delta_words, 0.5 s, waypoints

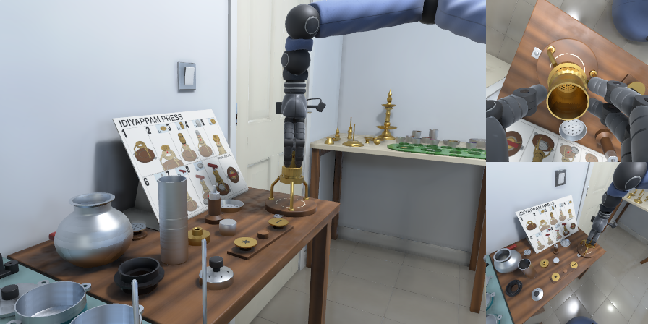R 142 203 1022, 0 100 0, -8 0 -100, 52, tips 0 -38 176, 15 37 178, -15 37 178. Base. Camera 355, 0 21 98, 100 -1 0

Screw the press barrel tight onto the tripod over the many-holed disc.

R left 1 near 1 ccw 55 open 1t500500500m500500500 B500500500
